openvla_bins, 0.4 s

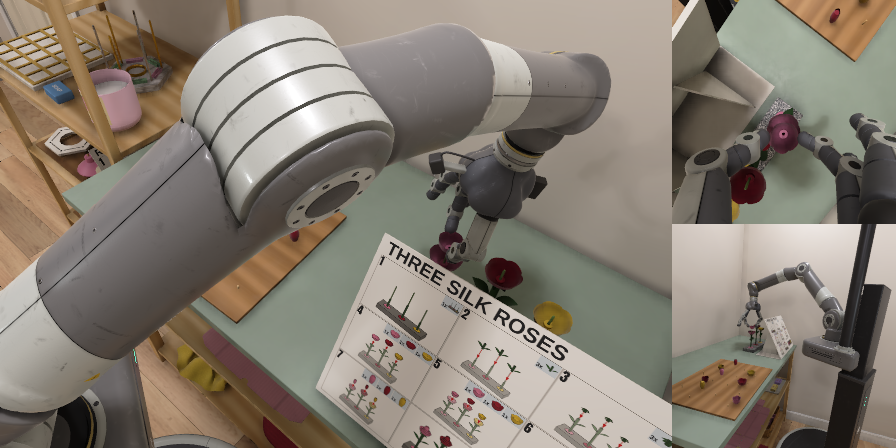R 189 20 746, -24 62 75, 9 -75 65, 36, tips 0 -31 175, 30 94 176, 0 28 178, -30 96 176. Camera 764, 3 -67 -74

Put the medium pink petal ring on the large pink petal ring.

128 133 133 128 128 128 36 128 128 128 128 128 128 128 128 128 128 128 128
